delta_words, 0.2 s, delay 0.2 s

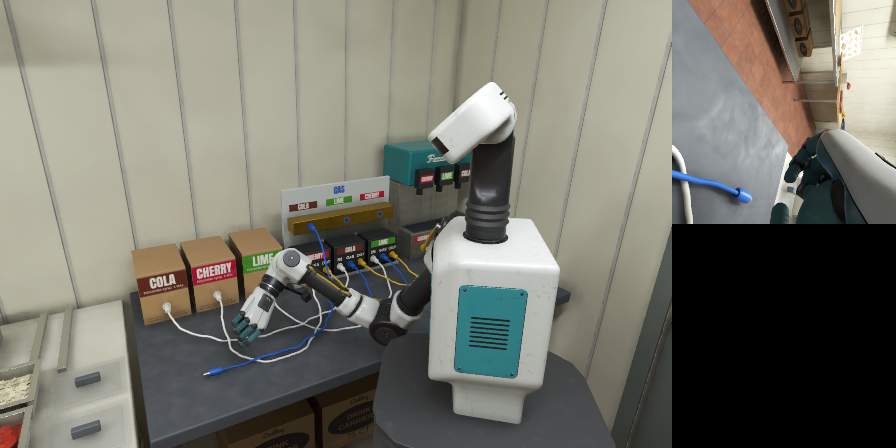R -249 662 925, -69 72 -5, 11 4 -99, 11, tips 17 28 106, 17 66 108, 6 43 74, -10 40 66, -22 39 59. Base. Camera 753, 0 35 94, 100 0 0

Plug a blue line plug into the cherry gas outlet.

R left 54 down 18 near 22 tipnear 2 ccw 15 tipleft 2 open 1t500500500i501500500m500500500r500500500l501500500 B500500500
